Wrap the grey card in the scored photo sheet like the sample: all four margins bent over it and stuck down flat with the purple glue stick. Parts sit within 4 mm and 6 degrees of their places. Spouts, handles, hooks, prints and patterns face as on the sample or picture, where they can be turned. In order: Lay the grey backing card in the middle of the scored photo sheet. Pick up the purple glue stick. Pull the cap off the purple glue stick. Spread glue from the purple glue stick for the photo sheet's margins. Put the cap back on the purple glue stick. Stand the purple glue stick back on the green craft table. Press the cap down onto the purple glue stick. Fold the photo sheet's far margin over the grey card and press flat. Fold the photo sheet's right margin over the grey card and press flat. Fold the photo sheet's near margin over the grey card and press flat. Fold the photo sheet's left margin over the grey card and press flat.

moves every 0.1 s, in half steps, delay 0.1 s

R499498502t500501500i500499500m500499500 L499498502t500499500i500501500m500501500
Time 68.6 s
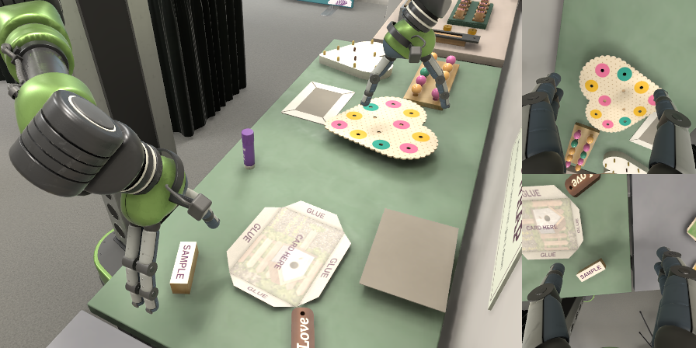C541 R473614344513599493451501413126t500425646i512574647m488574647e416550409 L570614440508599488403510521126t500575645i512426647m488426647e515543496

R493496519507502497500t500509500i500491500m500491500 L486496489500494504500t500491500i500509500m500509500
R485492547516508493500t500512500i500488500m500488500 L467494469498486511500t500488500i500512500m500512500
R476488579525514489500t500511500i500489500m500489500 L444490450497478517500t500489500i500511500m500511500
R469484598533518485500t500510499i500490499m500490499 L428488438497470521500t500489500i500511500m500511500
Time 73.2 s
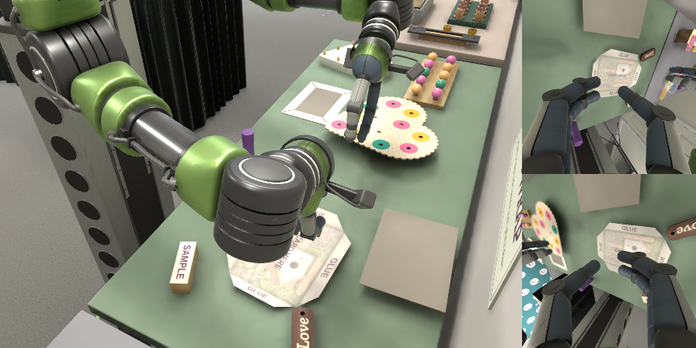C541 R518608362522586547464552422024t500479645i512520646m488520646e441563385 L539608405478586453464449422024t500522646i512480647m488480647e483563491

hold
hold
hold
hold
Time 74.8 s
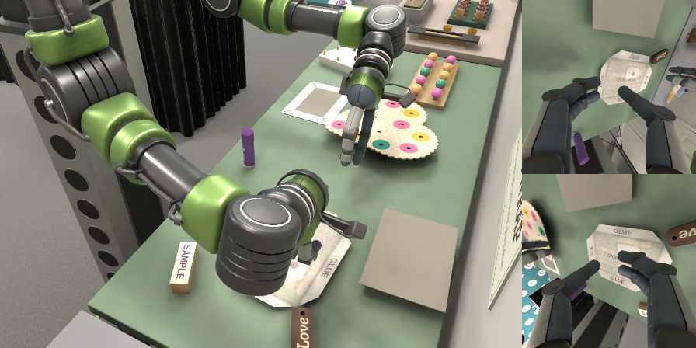C541 R518623362522586547464552422024t500479645i512520646m488520646e441576385 L538623405478586453464448422024t500522646i512480647m488480647e484576490

R498530501e500546500 L500530503e502544499
hold
R500502503 L498502501
hold
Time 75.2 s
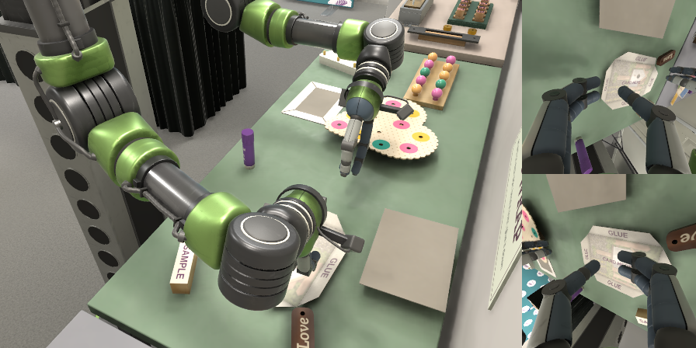C541 R518627361522586547464552422024t500479645i512520646m488520646e441582385 L539627405478586453464449422024t500522646i512480647m488480647e484582491

hold
hold
hold
R522502489 L522502489
R546504478 L546504478
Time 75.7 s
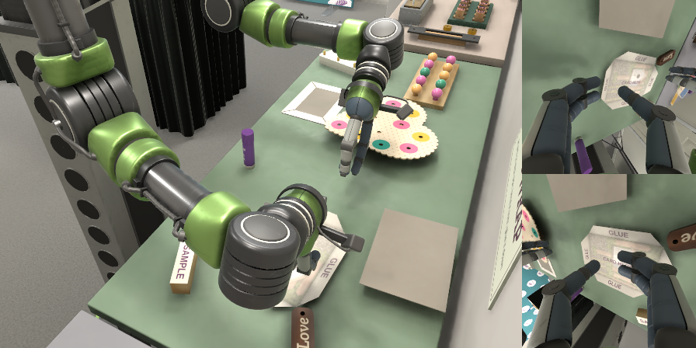C541 R519627362522586547464552422024t500479645i512520646m488520646e441582385 L538627405478586453464449422024t500522646i512480647m488480647e484582491

R572506463 L574506465
R589508456 L589508456
R597508452 L597508452
R595506454 L595508454
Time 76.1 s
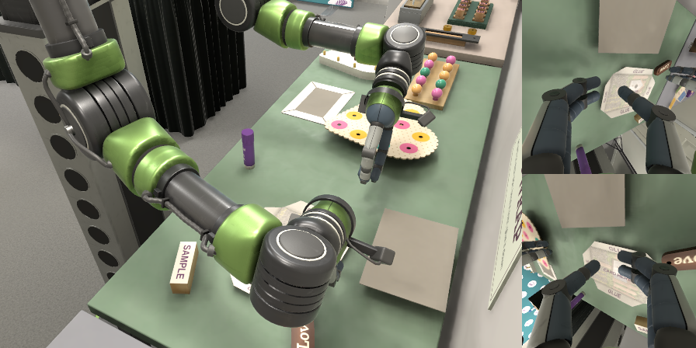C541 R529628356522586547464552422024t500479645i512520646m488520646e450579377 L549628400478586453464448422024t500522646i512480647m488480647e494579484

R578504461 L580506463
R558502471 L560502473
R534500485 L534500485
hold
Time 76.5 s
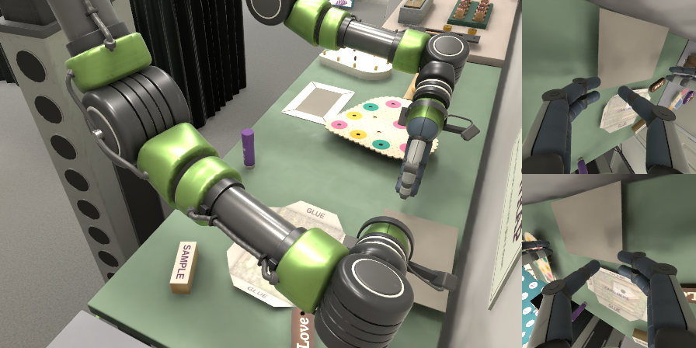C541 R544630349521586547464552422024t500479645i512520646m488520646e463573367 L563630392478586453464448422024t500522646i512480647m488480647e509573476

hold
hold
hold
hold
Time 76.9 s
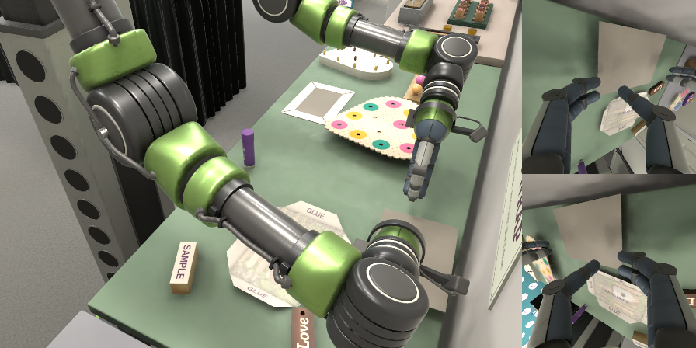C541 R545630348522586547464552422024t500479645i512520646m488520646e464572365 L565630391478586453464448422024t500522646i512480647m488480647e511571475

hold
hold
R501522502 L499520498500498500500
R502542503500498500500 L500540493
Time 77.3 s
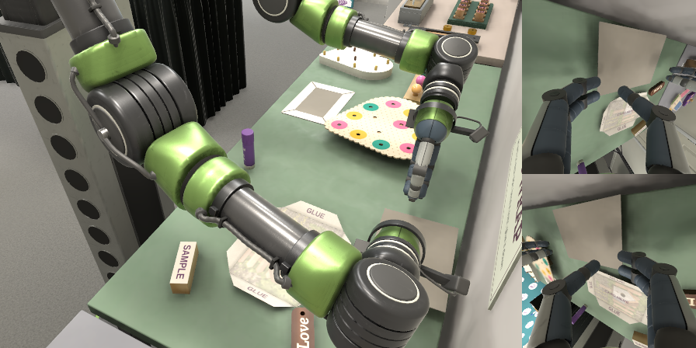C541 R546630348522586547464552422024t500479645i512520646m488520646e465572365 L565631391478586453464449422024t500522646i512480647m488480647e511571474

R503550508 L497548490
R504540512 L496540488
R505524514 L493522488
R505508516 L490510487
